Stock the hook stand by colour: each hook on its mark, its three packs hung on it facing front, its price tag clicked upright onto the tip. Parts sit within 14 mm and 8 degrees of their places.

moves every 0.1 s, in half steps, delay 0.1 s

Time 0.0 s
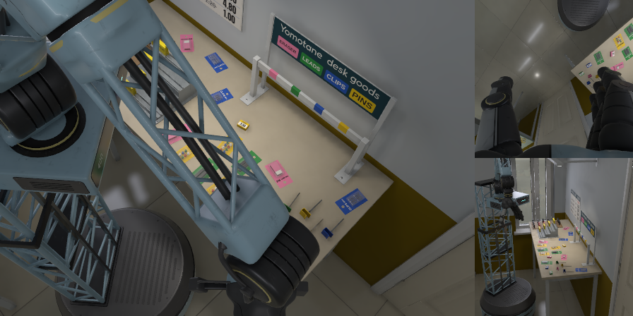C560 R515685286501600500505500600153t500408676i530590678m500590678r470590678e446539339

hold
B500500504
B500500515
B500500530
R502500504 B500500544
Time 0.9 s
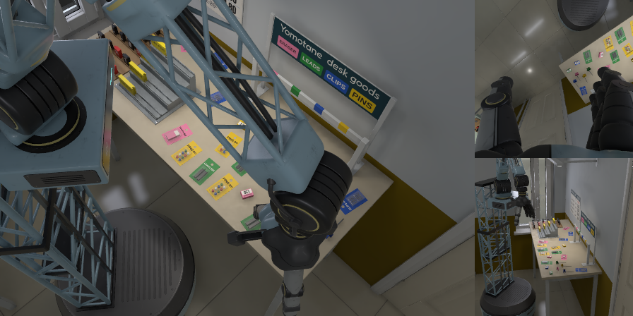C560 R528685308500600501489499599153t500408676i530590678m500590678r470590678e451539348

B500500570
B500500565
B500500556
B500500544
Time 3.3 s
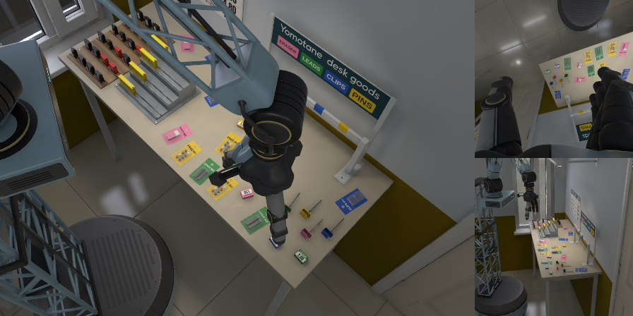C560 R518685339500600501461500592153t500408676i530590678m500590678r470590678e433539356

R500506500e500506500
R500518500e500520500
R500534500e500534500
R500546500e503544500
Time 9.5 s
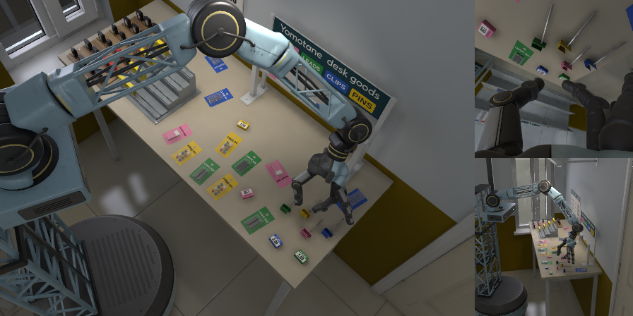C560 R566785380471584454594514468034t500470676i530625656m500526678r470624657e493658424

R515548520486518485500
R510534514490512490500
R504516508
R502506501
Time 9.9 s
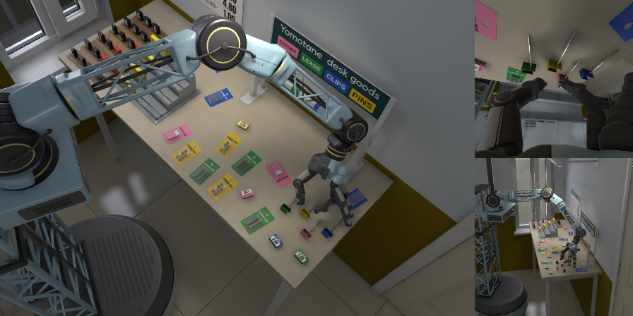C560 R569795385472581448589501453033t500471676i530625656m500527678r470624657e494673428

hold
hold
hold
hold
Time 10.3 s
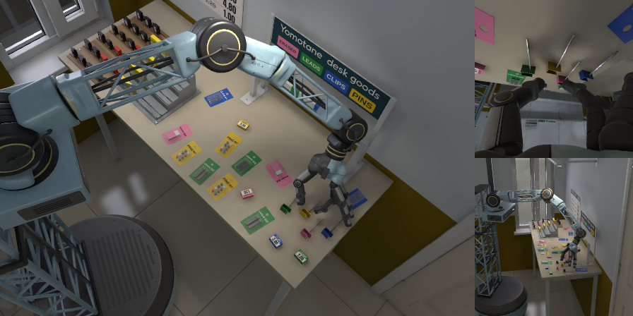C560 R569796385472581448588500453033t500471676i530625656m500527678r470624657e494674428

R499516502
R498534503501498498500
R496546502
R499542502t500501500m500499500
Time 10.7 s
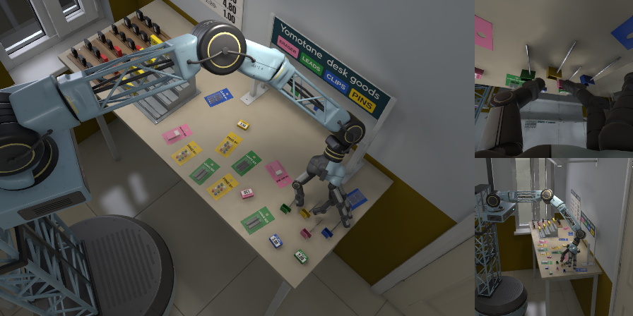C560 R569801385473581448589500454033t500471676i530625656m500527678r470624657e494676428

R497536500t500502499i500499501m500497499r500499501
R500526500500498500500t500506498i500495505m500490497r500496504
R500514500t500501500i500500501m500499500r500501500
Rt500504500i500498502m500494499r500498502
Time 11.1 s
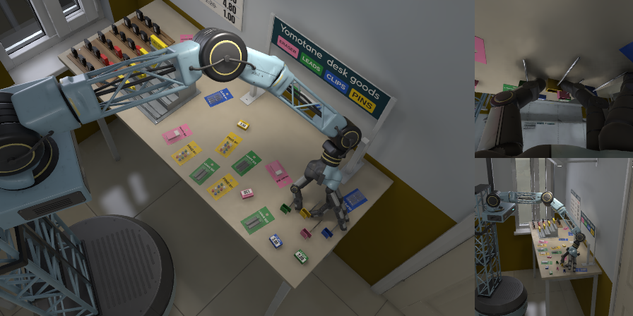C560 R568807386473581448589500455025t500473675i530624658m500522676r470623658e494682428

Rt500499501i500502498m500505502r500502498
Rt500499501
Rt500500501i500501499m500501501
R497504500t500503501m500496501
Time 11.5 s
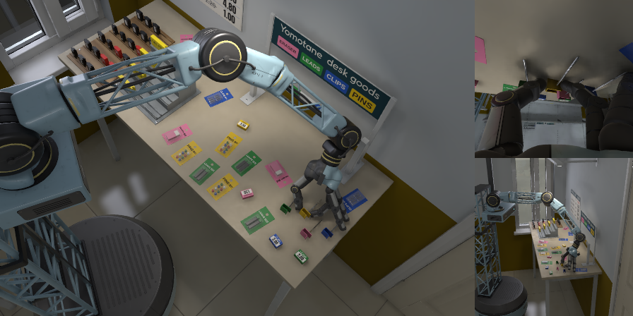C560 R568807386473581448589500455027t500473675i530624658m500523678r470621660e494682427

Rm500495500r500503497
R497504500t500504500m500495500
Rt500505500m500494500
R498504499t500501500m500497499
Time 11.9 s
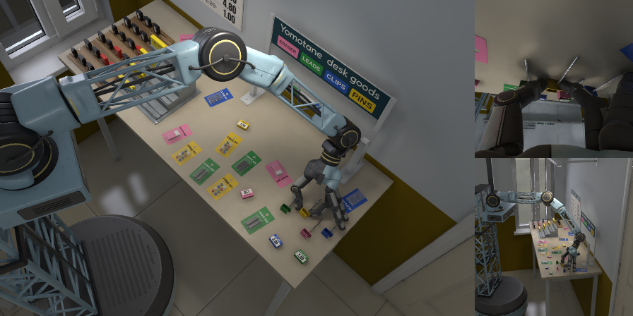C560 R568807386473581448589500455022t500475676i530623658m500520678r470621660e494682428

Rt500505498i500499501m500492497r500502498
Rt500508497i500495504m500487494r500498502
Rt500510497i500491507m500485494r500494505
Rt500510497i500491507r500492506
Ri500492506r500492506
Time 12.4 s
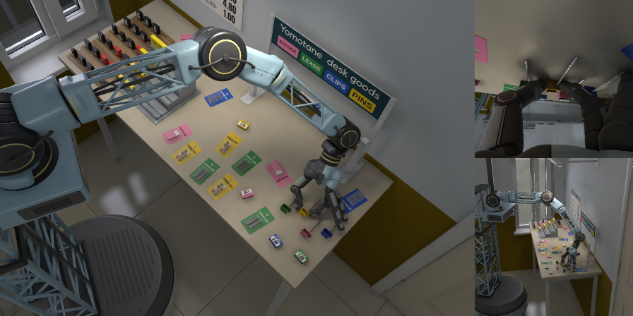C560 R568807386473581448589500455020t500476676i530621661m500519678r470618663e494681428

Ri500492506r500494505
R498498499r500494504
R498480499500502500500
R500462500501504496500i500492506m500485494r500498501
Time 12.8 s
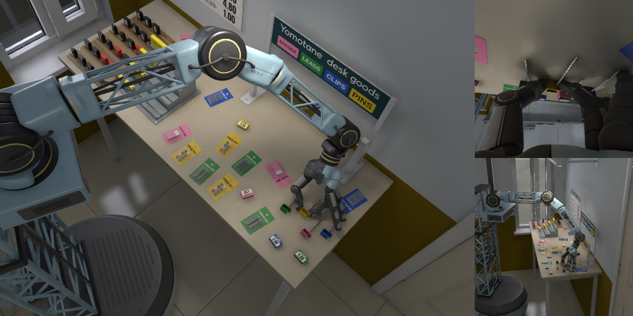C560 R568807386474581448589500455019t500477675i530616664m500519678r470610669e494681428

R503456502502508487500t500507498i500492505m500487495
R507464505504514476500t500504499i500493504m500491497
R510478507506522467500t500503499i500497502m500493497r500506496
R511484508506526460500i500498501r500507495
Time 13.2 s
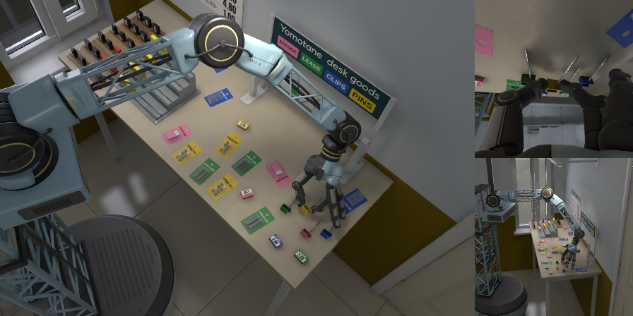C560 R569800386479584450586492450019t500477676i530606671m500519678r470603673e492672430

R510486510506530453500t500505499i500498501m500491497
R512484511507532449500t500506498i500498501m500490496r500505497
R512484514509534445500t500507498i500497501m500488496r500504497
R515482513512534445500t500508497i500496502m500487495
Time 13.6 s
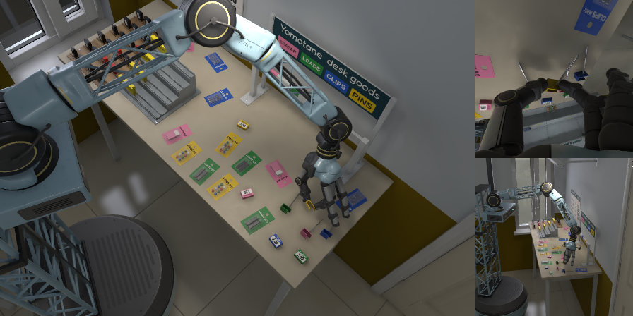C560 R572797388496590457568470432019t500477676i530603673m500519678r470605672e486662436

R512480514516534445500i500496502m500485494
R512480514518534447500t500509497i500495502r500503498
R511480515518534447500
R511480515518532447500i500496501
